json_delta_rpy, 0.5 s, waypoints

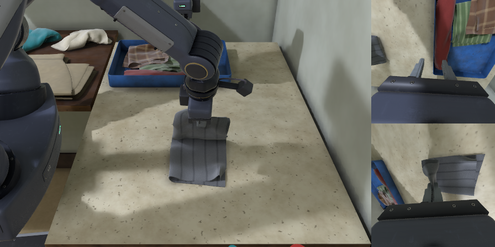R 516 -4 100, 8 38 -92, -20 -90 -39, 4. L 516 316 161, 4 -9 -100, 18 98 -8, 46. Base. Camera 399 -711 611, 9 80 -59, 99 -11 0

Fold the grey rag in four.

{"right": {"position": {"x": -5.8, "y": -30.8, "z": -18.7}, "rotation": {"roll": 4.6, "pitch": -1.2, "yaw": -0.1}, "grip": 0.04}, "left": {"position": {"x": 0.1, "y": 0.1, "z": -0.1}}, "base": {"forward": 0.3, "left": 0.5, "turn_left": 0.0}}
